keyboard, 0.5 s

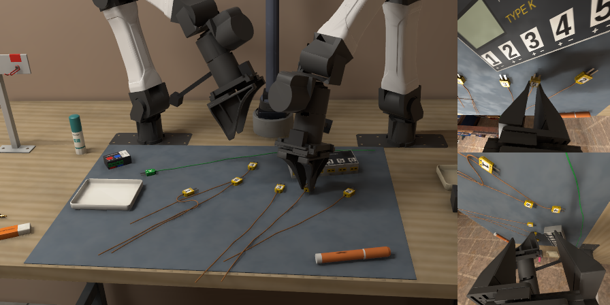R -18 479 1020, 41 85 -34, 22 27 94, 75. L 124 567 937, -20 93 -31, 83 0 -55, 15. Camera 585, -3 46 89, 100 6 0

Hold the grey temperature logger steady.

R> d5 f1 w1 i1 q1 l1 L> d44 r36 w6 k1 q22 j2 x10
